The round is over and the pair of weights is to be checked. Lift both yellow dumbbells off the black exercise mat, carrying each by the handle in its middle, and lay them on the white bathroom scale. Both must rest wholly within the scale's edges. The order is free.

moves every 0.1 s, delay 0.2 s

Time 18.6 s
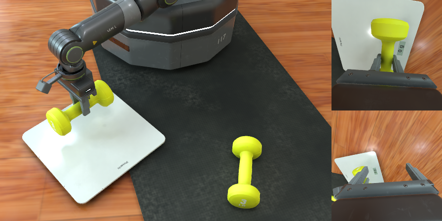C549 R385652419500600500439500579110e411589487 L440690412500600500429500570031e494621459

L500502500
L500509499
L500510499500501500500
L499508499
L499507500
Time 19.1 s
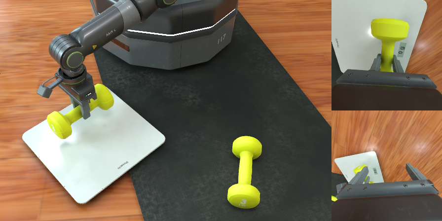C549 R385652419500600500439500579110e411589487 L440695412500600500429500570031e494620457

L500505500
L500502500
L500504500500500500513
hold
L501501501
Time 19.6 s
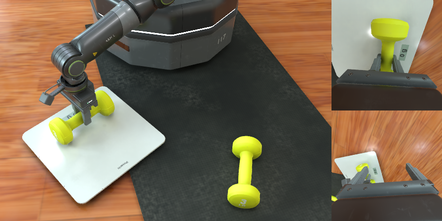C549 R385652419500600500439500579110e411589487 L439700412500600500429500571031e492618455

hold
hold
hold
hold
hold
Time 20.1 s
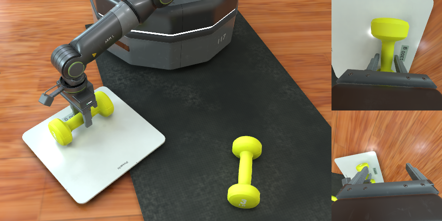C549 R385652419500600500439500579110e411589487 L439700412500600500429500571044e492618455

hold
hold
L500489500
L501478500
L503468500
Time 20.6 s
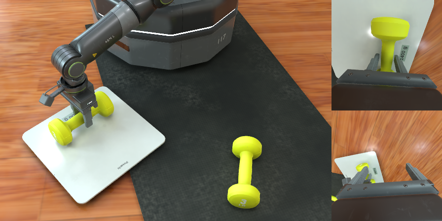C549 R385652419500600500439500579110e411589487 L439699412500600500429500571044e492619456

L507463498500499500500
L518461493500497500500
L531464489500495499521
L542474485500494499500
L548486482500494500500
